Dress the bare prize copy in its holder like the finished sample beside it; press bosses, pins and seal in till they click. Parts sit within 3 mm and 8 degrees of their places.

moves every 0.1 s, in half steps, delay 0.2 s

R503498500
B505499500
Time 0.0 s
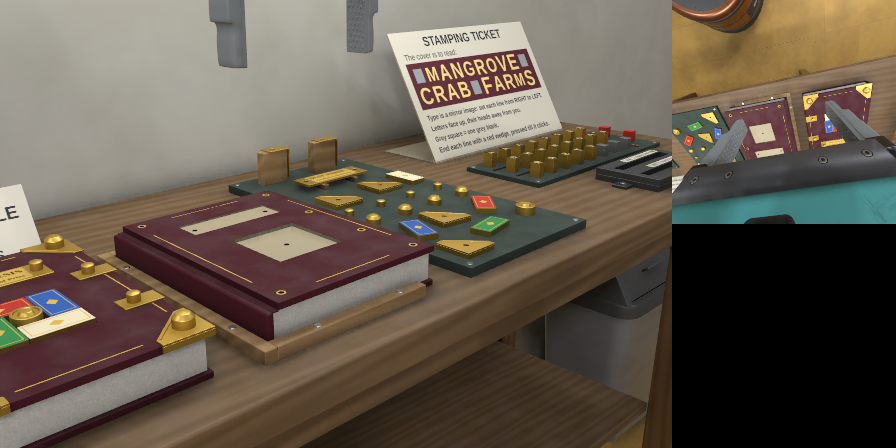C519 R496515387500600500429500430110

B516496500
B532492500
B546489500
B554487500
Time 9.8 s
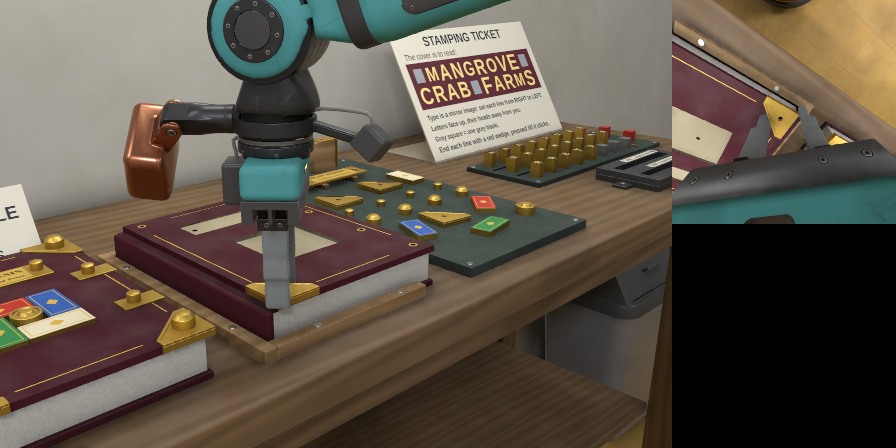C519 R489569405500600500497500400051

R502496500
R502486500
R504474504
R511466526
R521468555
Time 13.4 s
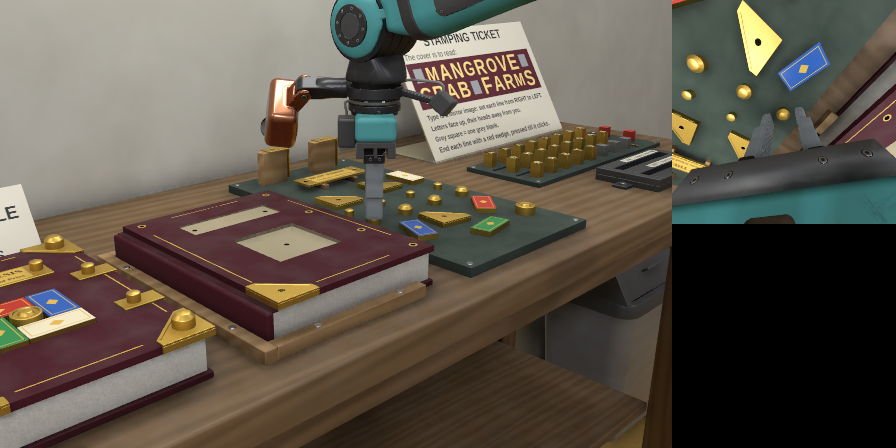C519 R513576479500600500500500400032

hold
hold
R502496498500500500468
hold
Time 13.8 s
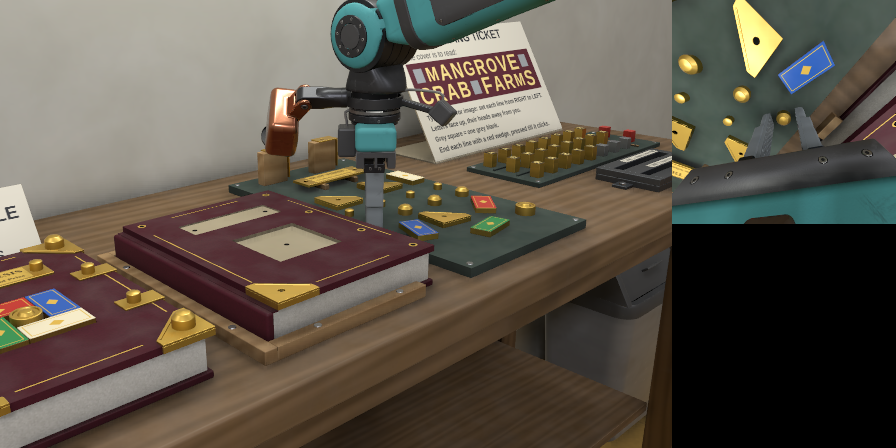C519 R513577479500600500500500400032

hold
hold
R500496498
R500486498
R500474496
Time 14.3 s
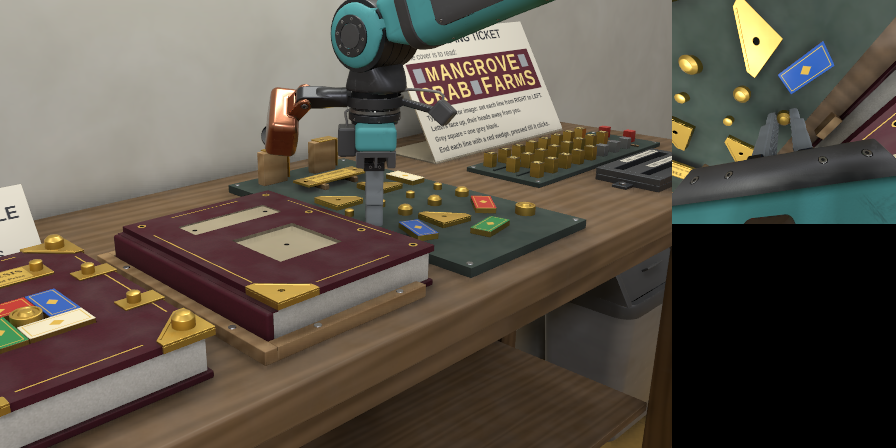C519 R513577479500600500500500400018

R496458482
R490450462
R480448432
R472450408
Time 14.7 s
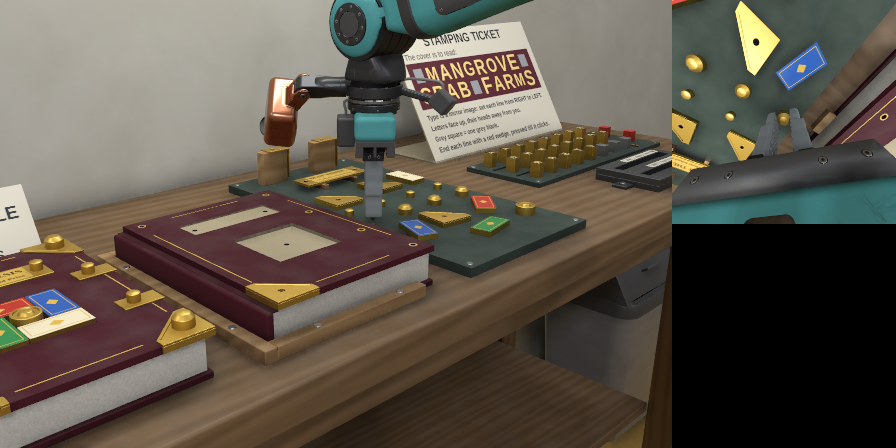C519 R512571476500600500500500400018

R464456386
R462462374
R460468368
R460472364
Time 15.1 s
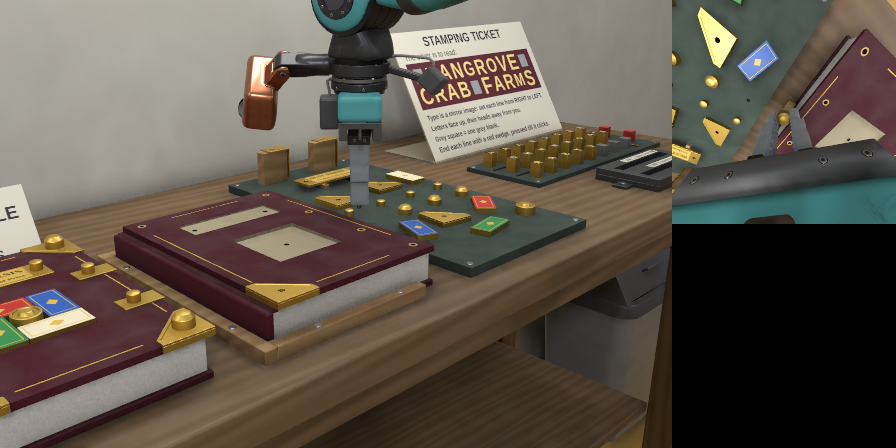C519 R506564459500600500500500400018

R458476364
R458480364
R458484364
R458490366
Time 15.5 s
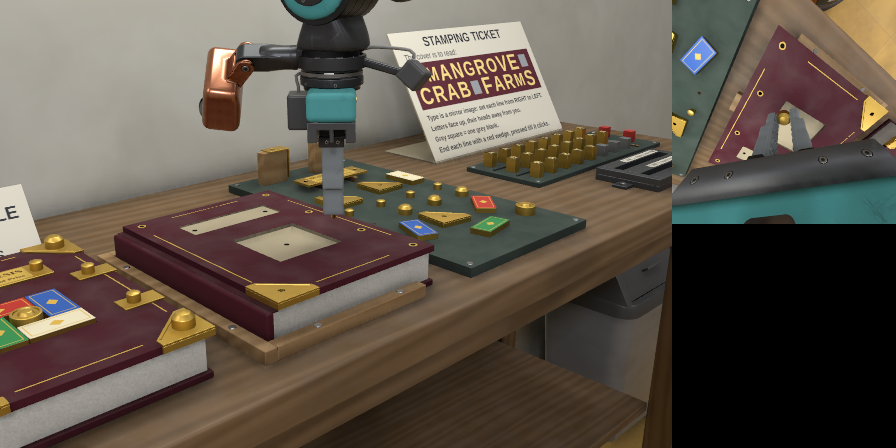C519 R499560435500600501500501400018

R462496376
R466502390
R474510416
R484514442
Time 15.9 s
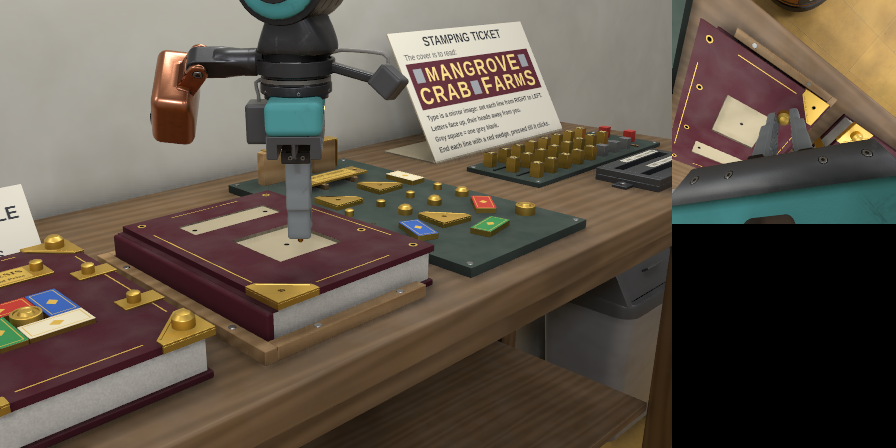C519 R492559414500600501500501400018

R492512470
R498506486
hold
hold
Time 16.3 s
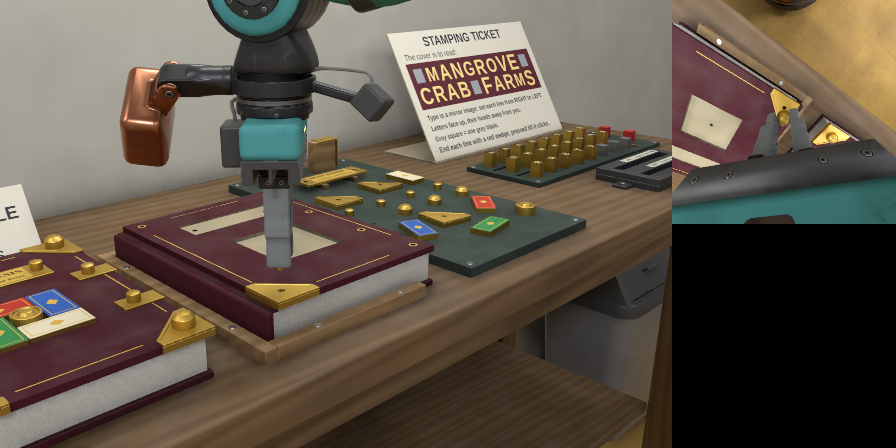C519 R489562406500600500500500400018

hold
hold
hold
R504496502
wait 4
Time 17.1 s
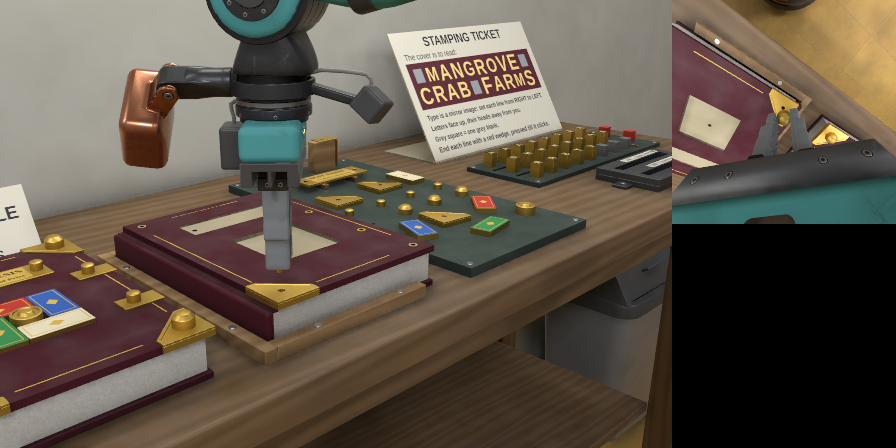C519 R489562406500600500500500400018

R504510500
R504522502
R504528502
R502524502
R502520500
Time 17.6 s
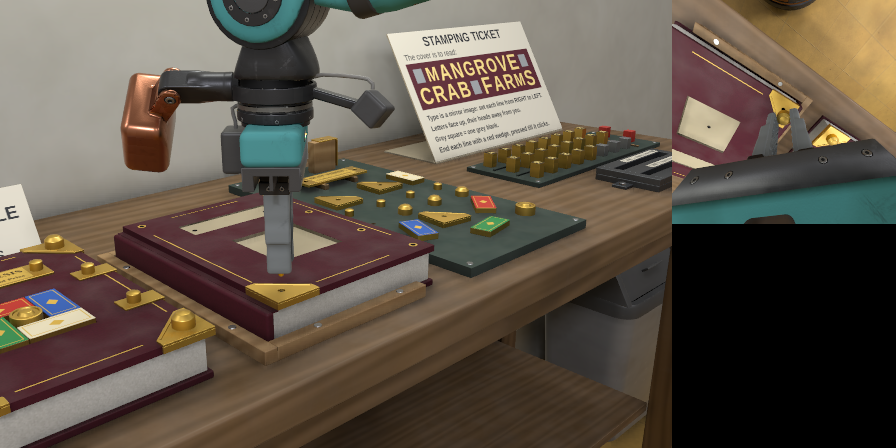C519 R489564406500600500500500400018

R502520500
R502522498
R502520500
R502520500
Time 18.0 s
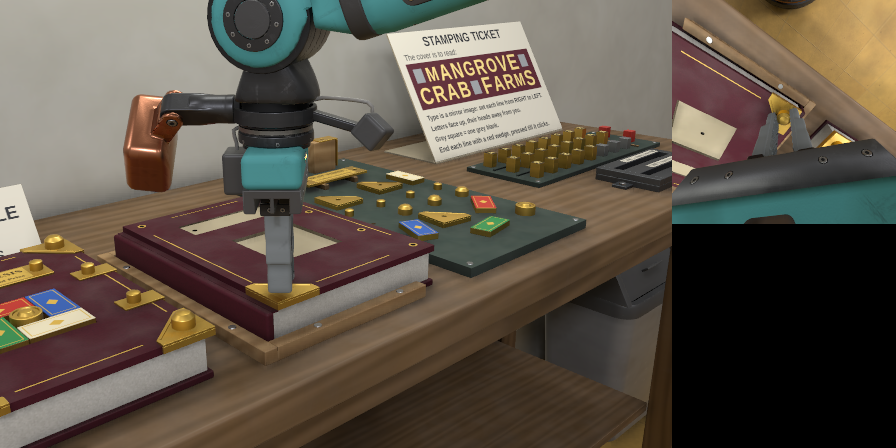C519 R489568406500600500500500400018

R502518500
R502506500
R502496500
R502492500
hold
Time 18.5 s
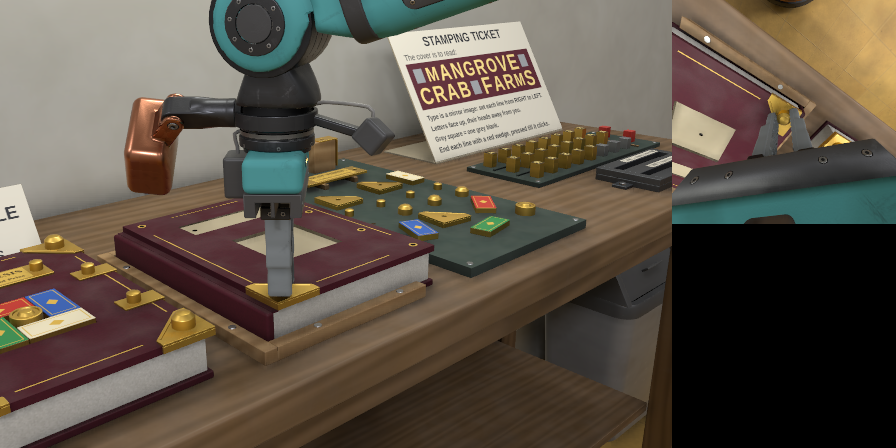C519 R489568406500600500500500400018

hold
hold
R502492500500500500536
hold
hold
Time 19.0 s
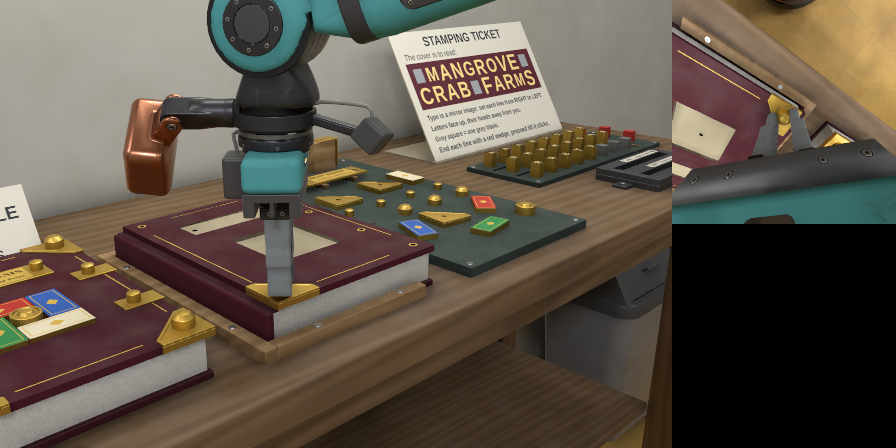C519 R489568406500600500500500400021

hold
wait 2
R504492500
R504480500
R510472512
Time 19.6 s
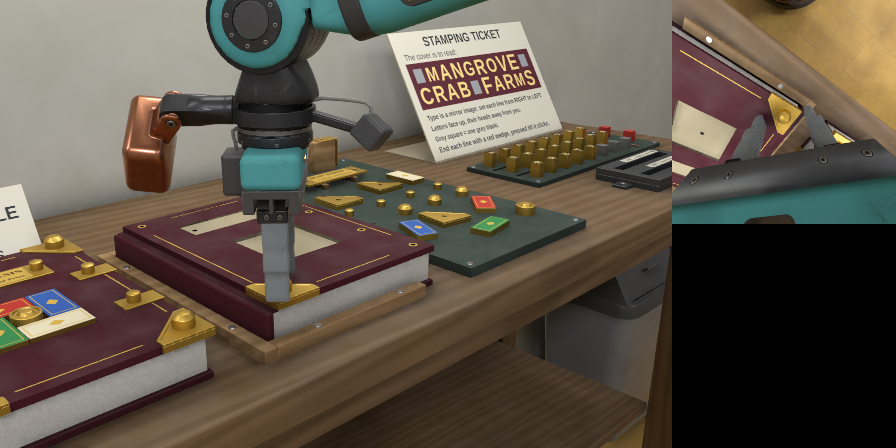C519 R489567406500600500500500400054

R522470532500502500500
R542476562500504500500
R560484588500506500500
R573492609500506500500
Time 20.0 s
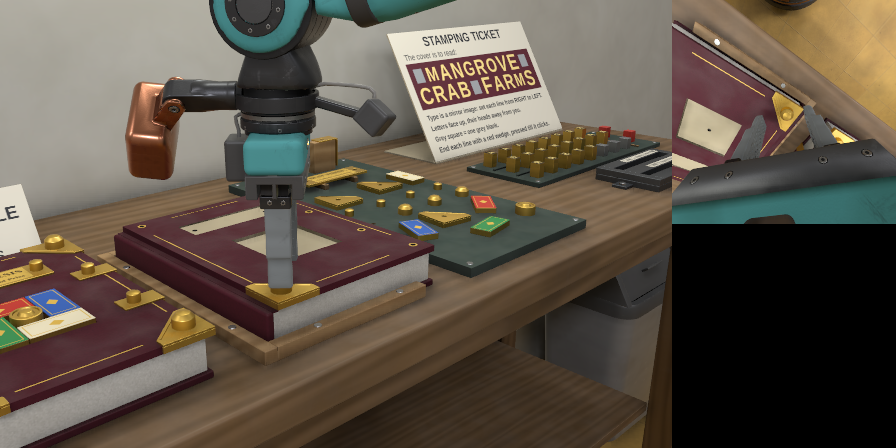C519 R491564409500600500499500400054

R580500621502508500500
R582504628502508500500
R585506629502508500500
R585510632502506500500
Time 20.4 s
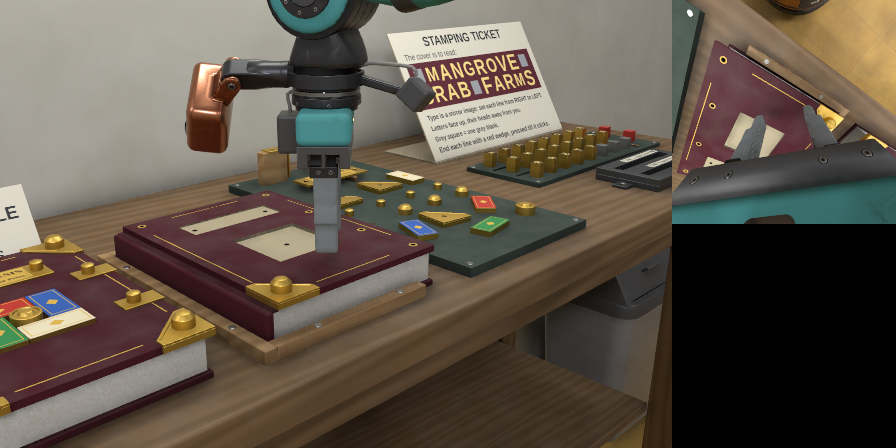C519 R503563428500600500495500400054

R585512631502506500500
R584514630502508500500
R583516629502508500500
R581518625502508500500
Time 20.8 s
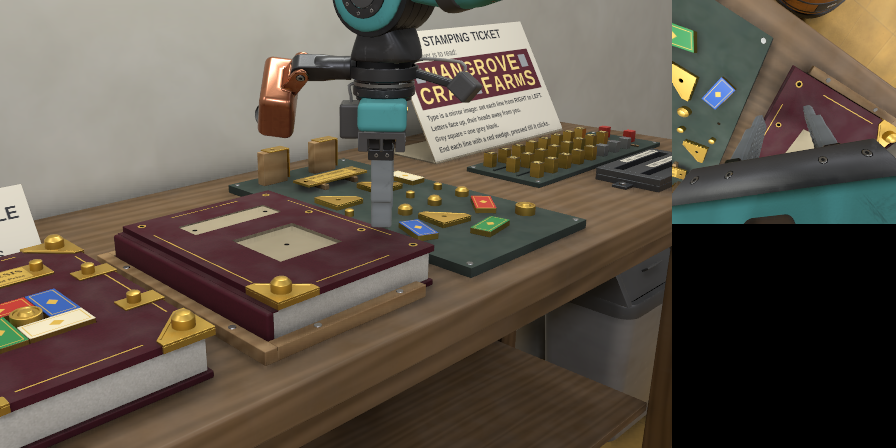C519 R517565450500600500491500400054

R574520614502506498500
R562518593502506498500
R546518570
R531514544502504500500
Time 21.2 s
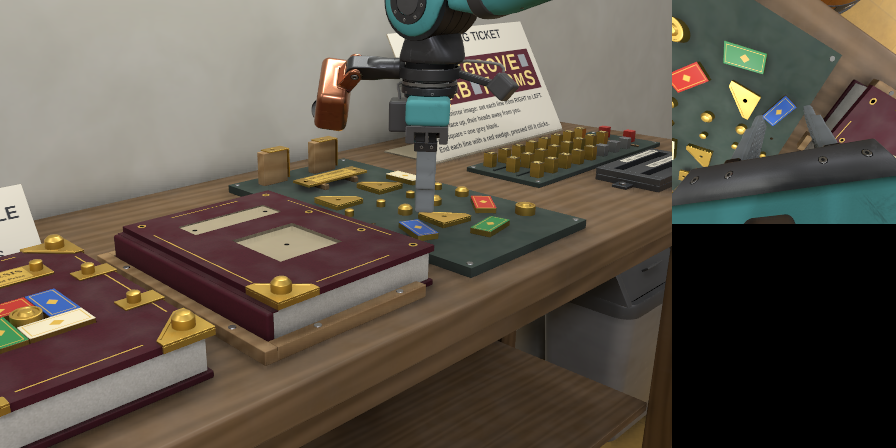C519 R531568471500600500486500401054

R515508522
hold
hold
hold
